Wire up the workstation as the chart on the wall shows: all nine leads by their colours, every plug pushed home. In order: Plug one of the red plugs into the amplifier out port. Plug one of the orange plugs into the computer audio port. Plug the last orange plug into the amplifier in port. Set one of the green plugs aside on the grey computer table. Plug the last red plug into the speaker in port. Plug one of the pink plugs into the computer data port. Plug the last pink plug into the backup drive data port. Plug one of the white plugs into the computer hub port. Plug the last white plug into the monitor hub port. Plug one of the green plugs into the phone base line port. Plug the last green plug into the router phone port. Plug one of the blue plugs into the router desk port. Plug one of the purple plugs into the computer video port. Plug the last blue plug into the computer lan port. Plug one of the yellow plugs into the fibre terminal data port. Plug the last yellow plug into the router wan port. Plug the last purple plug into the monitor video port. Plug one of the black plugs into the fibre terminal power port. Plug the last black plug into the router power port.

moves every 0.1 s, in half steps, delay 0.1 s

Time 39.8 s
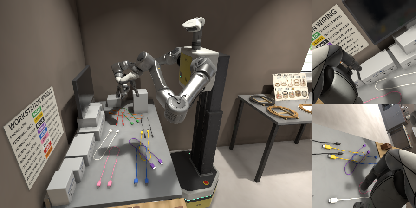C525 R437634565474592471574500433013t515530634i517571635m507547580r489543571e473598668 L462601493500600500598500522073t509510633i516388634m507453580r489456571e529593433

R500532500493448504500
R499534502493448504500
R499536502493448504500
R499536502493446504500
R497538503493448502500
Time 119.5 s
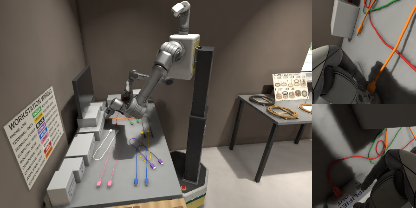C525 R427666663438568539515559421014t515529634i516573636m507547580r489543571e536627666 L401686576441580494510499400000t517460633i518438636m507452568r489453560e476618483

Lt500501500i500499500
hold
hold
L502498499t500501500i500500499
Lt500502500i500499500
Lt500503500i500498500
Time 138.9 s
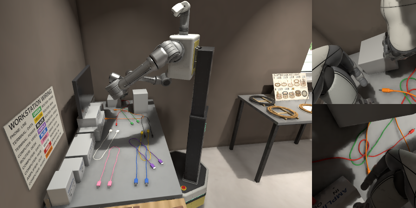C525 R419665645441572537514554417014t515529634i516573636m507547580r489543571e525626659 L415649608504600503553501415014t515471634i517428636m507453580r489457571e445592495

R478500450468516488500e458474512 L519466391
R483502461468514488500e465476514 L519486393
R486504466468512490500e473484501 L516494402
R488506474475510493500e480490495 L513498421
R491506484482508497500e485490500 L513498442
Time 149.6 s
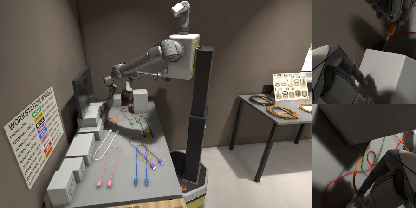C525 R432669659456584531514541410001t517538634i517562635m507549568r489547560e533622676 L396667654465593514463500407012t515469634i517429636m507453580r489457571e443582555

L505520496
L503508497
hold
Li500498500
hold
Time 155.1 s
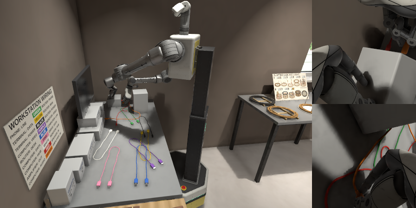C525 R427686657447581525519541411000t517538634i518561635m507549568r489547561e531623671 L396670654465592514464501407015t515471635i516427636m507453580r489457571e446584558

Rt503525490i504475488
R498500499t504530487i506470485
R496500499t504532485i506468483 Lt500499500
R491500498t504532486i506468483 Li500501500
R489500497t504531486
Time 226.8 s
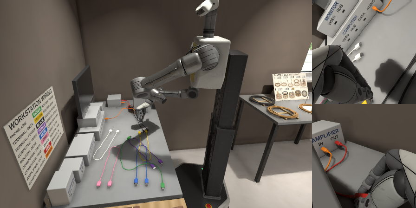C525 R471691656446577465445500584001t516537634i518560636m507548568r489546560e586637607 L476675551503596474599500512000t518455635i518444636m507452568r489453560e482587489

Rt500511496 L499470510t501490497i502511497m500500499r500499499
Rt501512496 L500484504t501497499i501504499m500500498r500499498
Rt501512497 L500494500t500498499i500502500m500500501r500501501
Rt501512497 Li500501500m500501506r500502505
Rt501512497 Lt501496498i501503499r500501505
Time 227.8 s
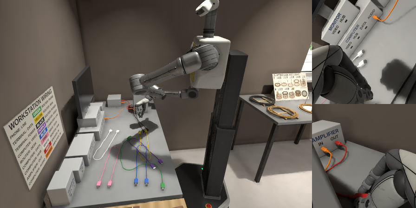C525 R471691656446577465445500584001t516537634i518560636m507548568r489546560e586637607 L475669553502596472600500508000t518455634i519443636m507453576r489456568e481583491

Rt501511497 Lt498512500i498488500m500500504r500501504
Rt501511497 Lr500500503
Rt501512497
hold
hold
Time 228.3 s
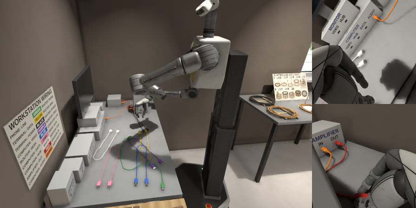C525 R471691656446577465445500584001t516537634i518560636m507548568r489546560e586637607 L475669553502596472600500508009t516467634i516432636m507453580r489457571e481583491

L502498500500502500500
L495498516504506500500t500499500e499490510
L488500537510510499500e499490518
L481502555514514499500e503494520
L475506567518516501500e507500522
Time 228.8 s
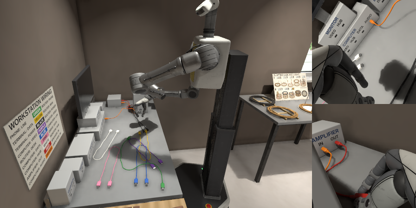C525 R471691656446577465445500584001t516537634i518560636m507548568r489546560e586637607 L474669557501597475600500504009t516467634i516431636m507453580r489457571e481582493

Rt501511496 L474510571518518501500e509502524
Rt501511496 L476518569518518499500e511506525
Rt501511496 L475528565514512499500
Rt501511497 L479540559512508499500
Rt501511497 L486550543e543552526
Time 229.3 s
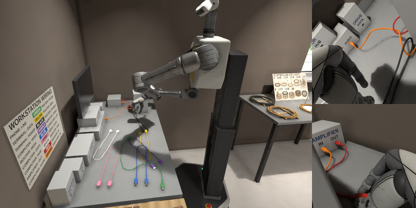C525 R471691656446577465445500584001t516537634i518560636m507548568r489546560e586637607 L466675579500599488599499489008t516467634i516431636m507453580r489457571e486585503

Rt501511497 L493556522504502502500e551568513
L499550510e548566506
L500538502e540552502
L500522498e524530501
hold
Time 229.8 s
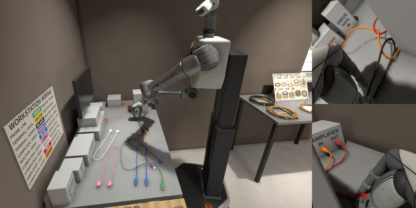C525 R471691656446577465445500584001t516537634i518560636m507548568r489546560e586637607 L464688584500600490599499488008t516467634i516431636m507453580r489457571e496599505

hold
hold
Lt500499500i500501500
Lt501496500i501504500
hold
Lt500496500i500504500
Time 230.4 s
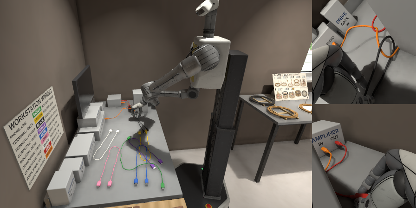C525 R471691656446577465445500584001t516537634i518560636m507548568r489546560e586637607 L464688584499600491599500488005t516464634i517434636m507453580r489457571e497599505

Lt500497500i500504500
Lt500497500i500504500
Lt501497500i501504500
Lt501497500i501505500
Lt501497501i501505500
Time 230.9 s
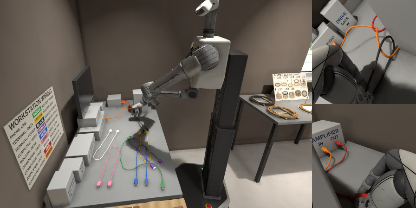C525 R471691656446577465445500584001t516537634i518560636m507548568r489546560e586637607 L464688584499600491599500488000t517459634i518440636m507453580r489457571e497599505

Lt500497500i500505499
Lt501495500i501506498
Lt501493499i501506498
hold
Li500505499
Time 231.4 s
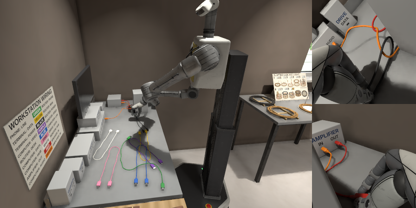C525 R471691656446577465445500584001t516537634i518560636m507548568r489546560e586637607 L464688584499600491599500488000t517457635i518442636m507453580r489457571e497599505

Lt501488496i501512496m500500498r500500498
Lt502482493i503519493m500500496r500500497
Lt503479492i504520492r500500497
Lt502481492m500500497r500500497
Lt502479492m500500497r500500497
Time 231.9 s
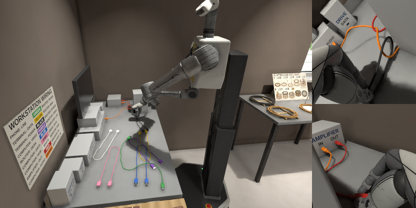C525 R471691656446577465445500584001t516537634i518560636m507548568r489546560e586637607 L464688584499600491599500488000t517457635i518444636m507453576r489457567e497599505

Lt502479492m500500497r500500497
Lt502479492m500500497r500499497
L502494498t502479492m500500497r500499497
L502476496t502479492m500500497r500499497
L502456494t502479492m500500497
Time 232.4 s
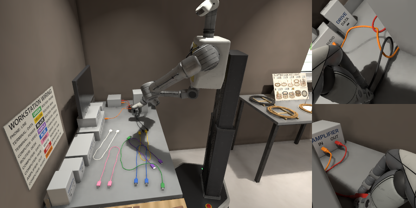C525 R471691656446577465445500584001t516537634i518560636m507548568r489546560e586637607 L464687584499600491599500488000t517457635i518445636m507453571r489456563e496599505

L502438492t502479492m500499498r500499498
L502426494t502479492m500499498e467464482
L500420496498502500500t502479492m500499499r500498499e465458488
L500418498496504500500t502479492m500499499e470458494
L500418502492506500500t502479492e472454501
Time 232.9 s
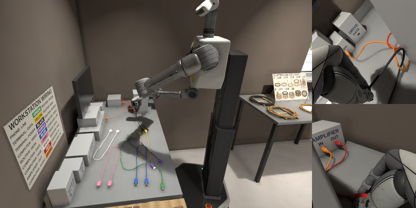C525 R471691656446577465445500584001t516537634i518560636m507548568r489546560e586637607 L464669583498600491599500487000t517457635i518445636m507452568r489454560e488591499

L498418504490510503500t502479492e474450507
L498420504488512503500t502479492e477448511
L498418504486512503500t502479492e479446515
L498418504484514503500t502479492e481442519
L496418506482516503500t502479492
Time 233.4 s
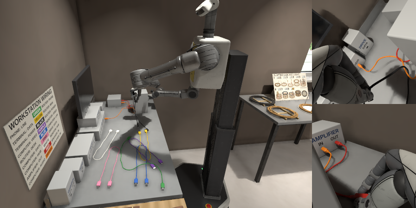C525 R471691656446577465445500584001t516537634i518560636m507548568r489546560e586637607 L463647584495598481597501477000t517457635i518444636m507451568r489453560e481578500

L496420508482514503500t502479492
L498420508482514505500t502479492
L498426506484512505500t502479492
L498434504486508505500t502479492e495450520
L498446502490504505500t502479492
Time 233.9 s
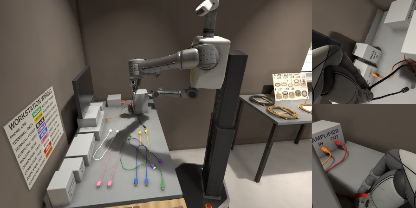C525 R471691656446577465445500584001t516537634i518560636m507548568r489546560e586637607 L461625586487593467593500464000t517457635i518444636m507451568r489453560e478560506

L500460502494502502500t502479492
L502478500496502500500t502479492
Lt502479492
L500496498t502479492
Lt502479492
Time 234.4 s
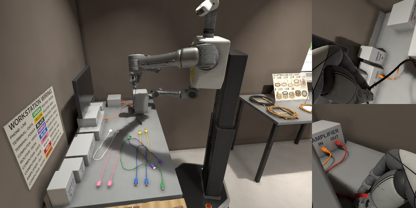C525 R471691656446577465445500584001t516537634i518560636m507548568r489546560e586637607 L461620586486592464593500463000t517457635i518444636m507451568r489453560e477557508

L502498498t502479492
Lt502479492
Lt502479492
Lt502479492
Lt502479492
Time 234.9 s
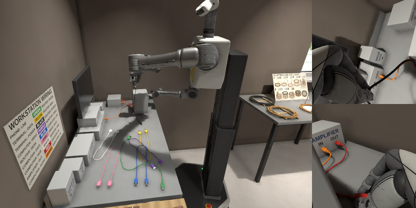C525 R471691656446577465445500584001t516537634i518560636m507548568r489546560e586637607 L461620586486592464593500463000t517457635i518444636m507451568r489453560e477557508

Lt502479492
Lt502479492
Lt502479492
Lt502479492
Lt502479492
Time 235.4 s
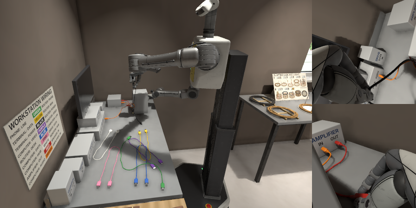C525 R471691656446577465445500584001t516537634i518560636m507548568r489546560e586637607 L461620586486592464593500463000t517457635i518444636m507451568r489453560e477557508

Lt502479492
Lt502479492
Lt502479492
Lt502479492
Lt502479492
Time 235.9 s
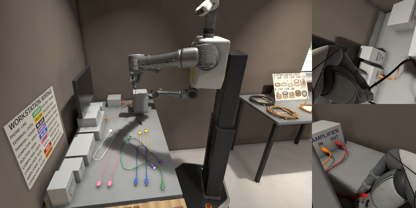C525 R471691656446577465445500584001t516537634i518560636m507548568r489546560e586637607 L461620586486592464593500463000t517457635i518444636m507451568r489453560e477557508

Lt502479492
Lt502479492
Lt502479492
Lt502479492
Lt502479492
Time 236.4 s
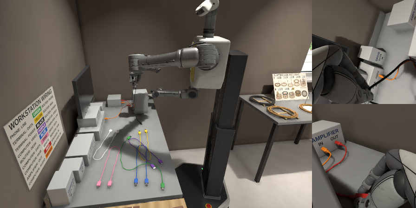C525 R471691656446577465445500584001t516537634i518560636m507548568r489546560e586637607 L461620586486592464593500463000t517457635i518444636m507451568r489453560e477557508

Lt502479492
Lt502479492
Lt502479492
Lt502479492
Lt502479492
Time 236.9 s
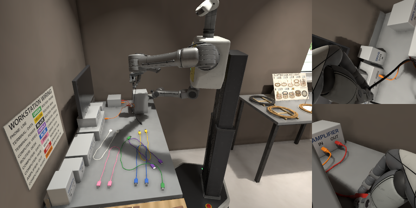C525 R471691656446577465445500584001t516537634i518560636m507548568r489546560e586637607 L461620586486592464593500463000t517457635i518444636m507451568r489453560e477557508

Lt502479492
L502490498t502479492
L500476500496502502500t502479492
L500458502494502504500t502479492
L500444506492502504500t502479492
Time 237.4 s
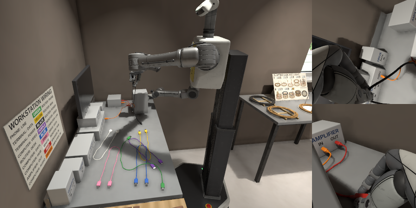C525 R471691656446577465445500584001t516537634i518560636m507548568r489546560e586637607 L461616587484591462592500462000t517457635i518444636m507451568r489453560e477555508

L500436506490504505500t502479492e503446526
L498434506488504505500t502479492e505422528
L498432508488504505500t502479492e507438524
Rt503511497i501487495e496504500 L498432508490502505500t502479492e509462522
Rt503511497 L498434508490502505500t502479492
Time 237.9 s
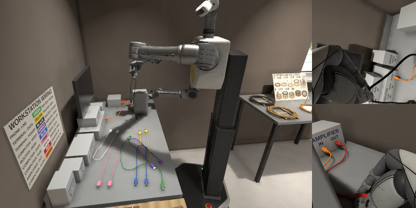C525 R471691656446577465445500584001t516537634i518560636m507548568r489546560e586638607 L460599589479586454591500459000t517457635i518444636m507451568r489453560e478541513

Rt504511497 L499432510490504505500t502479492
Rt503511497 L500438508488504505500t502479492
Rt504514496i503485494 L499434510488502507500t502479492
Rt503511497i502488495 L499434510488502507500t502479492
Rt503511497 L499434510490502505500t502479492
